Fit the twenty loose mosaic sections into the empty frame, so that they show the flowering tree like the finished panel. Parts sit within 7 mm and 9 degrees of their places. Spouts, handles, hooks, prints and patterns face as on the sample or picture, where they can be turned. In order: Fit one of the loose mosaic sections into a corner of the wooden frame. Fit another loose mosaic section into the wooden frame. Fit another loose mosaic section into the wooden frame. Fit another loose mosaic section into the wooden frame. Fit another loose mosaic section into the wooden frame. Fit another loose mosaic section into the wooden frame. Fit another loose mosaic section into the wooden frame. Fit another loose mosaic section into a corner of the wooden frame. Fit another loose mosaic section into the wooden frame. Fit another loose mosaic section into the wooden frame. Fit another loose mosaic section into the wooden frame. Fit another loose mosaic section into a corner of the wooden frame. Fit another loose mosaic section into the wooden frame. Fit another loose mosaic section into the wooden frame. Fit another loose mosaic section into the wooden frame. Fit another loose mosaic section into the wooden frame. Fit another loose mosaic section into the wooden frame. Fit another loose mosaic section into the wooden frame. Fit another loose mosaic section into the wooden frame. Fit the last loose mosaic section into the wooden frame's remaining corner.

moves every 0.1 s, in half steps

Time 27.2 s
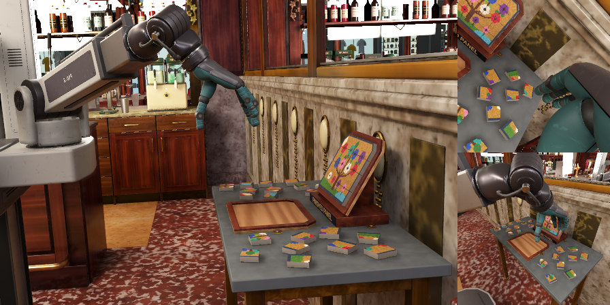C509 R496529504500600500599500517093t515490622i521603619m504605623r487605619l472601598e453486513

R501500501
hold
Ri501500500r500493502l500498501
Ri502500500m501500500r500464501l501481507
Rm502500500r501442485l504457503
Rm502500500r503439464l509439482
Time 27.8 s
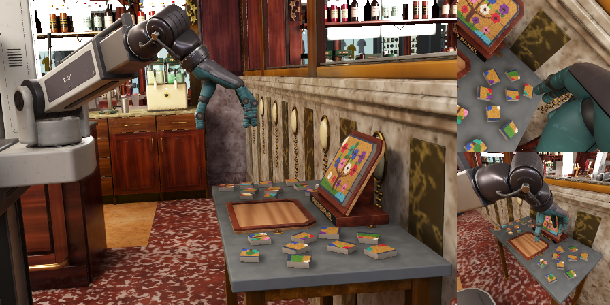C509 R496529504500600500599500517093t515490622i523603619m505605623r487571621l473582605e453486513

Ri501500500r504461461l509451468
Rr503483472
Rl503493484
Rr500499494
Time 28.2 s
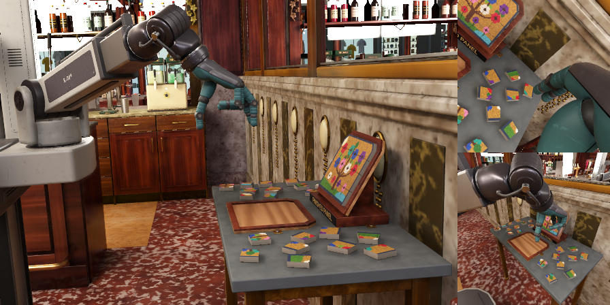C509 R496529504500600500599500517093t515490622i524603619m506605623r491532581l481533574e453486513

R510504509t500504500i500497501m500496500l501499497
R521510524500502500500t500507500i500494502m500493500r500500498
R533522544500504500500t500510500i500491503m500490500
R544538559500506500500t500511500i500492502m500489500
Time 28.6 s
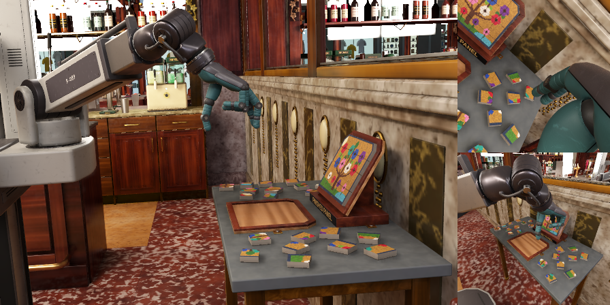C509 R500532509500600500599500516086t515497622i524598621m506598623r491532578l481532571e456488517

R549560568500506500500t500505500i500496501m500495500
R548580573500506500500t500505500i500496501m500495500
R543594571500506500500t500501500i500496501m501500500
R540600569500504500500t500505500i500493501m500497500r500499499l501500499
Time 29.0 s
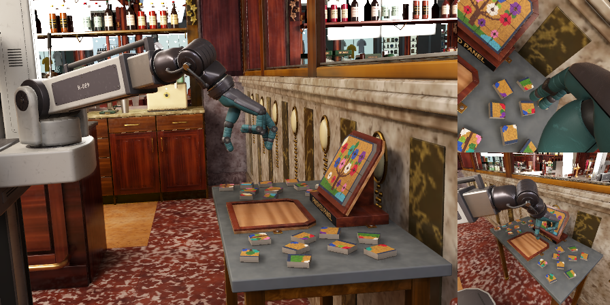C509 R510548524499600500599501511073t515504622i524591622m506592623r491532578l481532571e463501531

R537602566500504500500t500499500i500499500l501500500
R534602566500506500500t500501500i500499500l501500500
R532600569499506499500i500502500
R532598572500506497500
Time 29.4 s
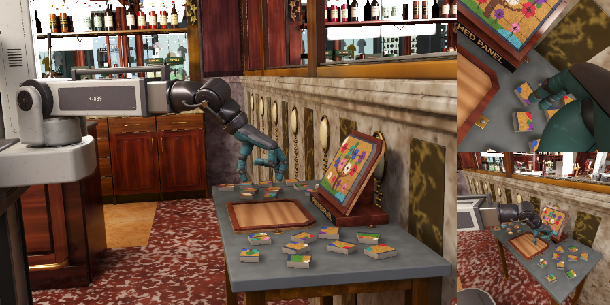C509 R517569538499600500600501508069t515505622i524589623m506590623r491531578l481532571e468519544

R532590581501506499500
R531578590500508500500
R529552605500508500500
R527524616500508500500
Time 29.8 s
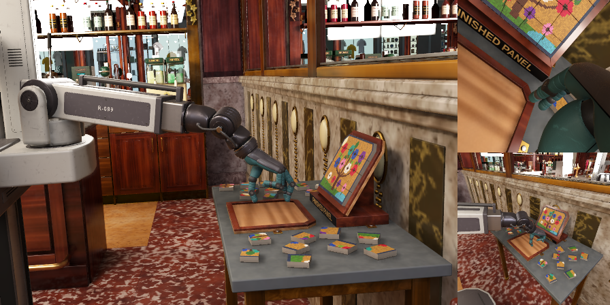C509 R523585557499600500600501502069t515505622i524590623m506590623r491531578l481532571e473532561

R522506622501510499500
R515502624501510499500
R506500624500510500500
R499500626500510500500
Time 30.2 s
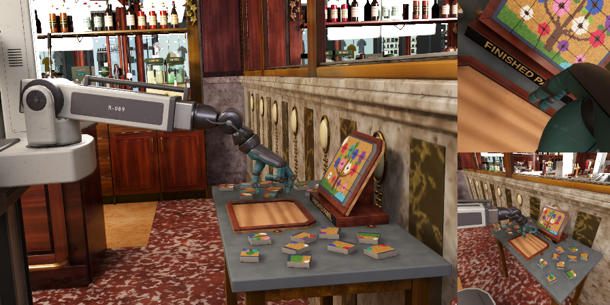C509 R526586584500600499600500495069t515505622i524590623m506590623r491531578l481532571e474532584

R492500625503510500500
R485500624503510500500
R476500622501508501500
R469500620501508501500
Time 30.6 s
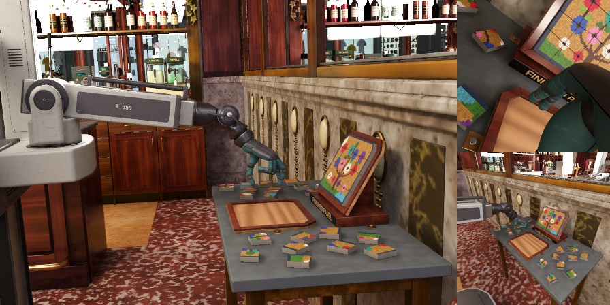C509 R523586611500600499599500487069t515505622i524590623m506590623r491531578l481532571e471532607

R463500618501510501500
R459502617500510500500
R453502614503508500500
R447500612503508500500
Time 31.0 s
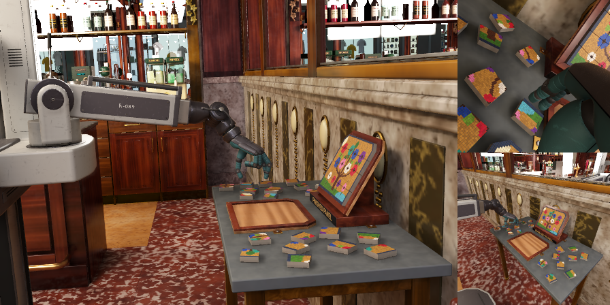C509 R514586636500600499598499480069t515505622i524590623m506590623r491531578l481532571e463532629

R447500603501508501500
R451500590501506501500
R460500571501504501500
R470500548501504501500
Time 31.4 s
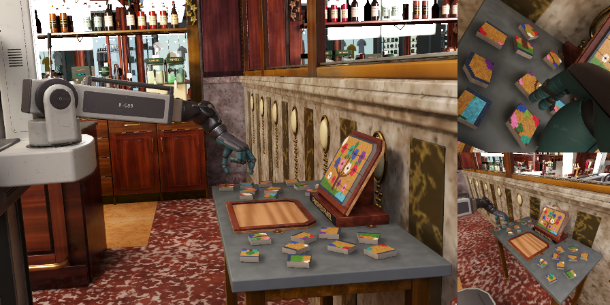C509 R503586656501600499597499476069t515505622i524590623m506590623r491531578l481532571e455532646

R483500528
hold
R501500501
hold
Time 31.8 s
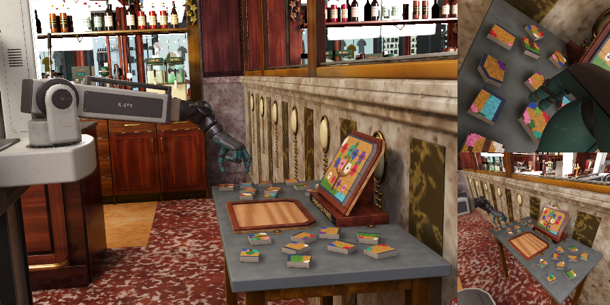C509 R501586660500600500597500474069t515505622i524590623m506590623r491531578l481532571e453532649

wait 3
R503500497
hold
R503500497
hold
hold
B500499500
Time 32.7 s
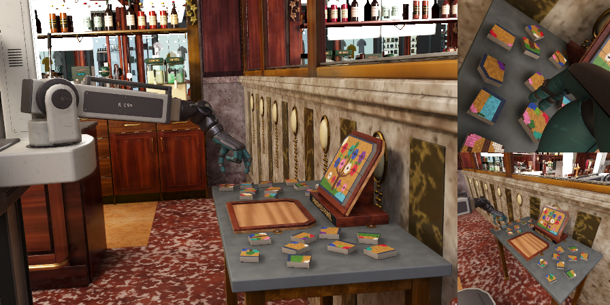C509 R501586659500600500597500475069t515505622i524590623m506590623r491531578l481532571e453532649

B499490500
B497475500
B496460500
B495450500
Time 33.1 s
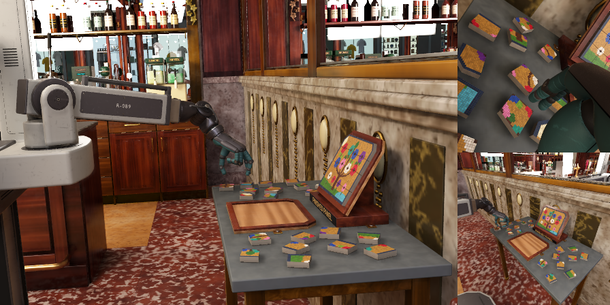C509 R502586650500600500597500475069t515505622i524590623m506590623r491531578l481532571e454532639

B495446500
B495449500
B496458500
B497472500
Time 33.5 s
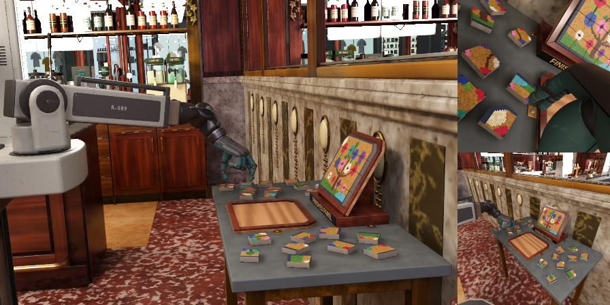C509 R504586626500600500597500475069t515505622i524590623m506590623r491531578l481532571e456532618

B499488500
hold
hold
hold
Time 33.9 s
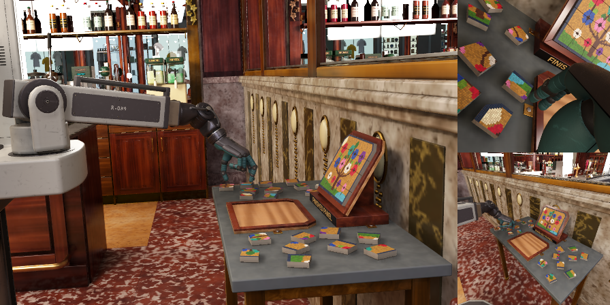C509 R504586626500600500597500475069t515505622i524590623m506590623r491531578l481532571e456532615

hold
R523520507500504500500
R542542516500506500500
R541558518500506500500
